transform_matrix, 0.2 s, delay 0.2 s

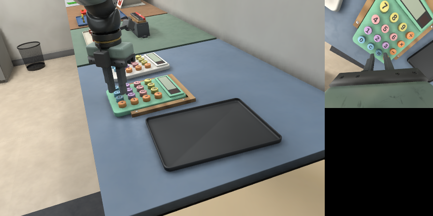R 374 596 55, 0 0 -100, 72 -70 0, 26. Camera 312 -73 369, 22 83 -51, 95 -31 -10
matrix: 0.697 0.717 -0.004 0.374 0.717 -0.697 -0.002 0.596 -0.004 -0.001 -1.000 0.055; gripper: 0.026

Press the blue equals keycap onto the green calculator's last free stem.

matrix: 0.696 0.718 -0.005 0.362 0.718 -0.696 -0.005 0.583 -0.007 0.000 -1.000 0.125; gripper: 0.060
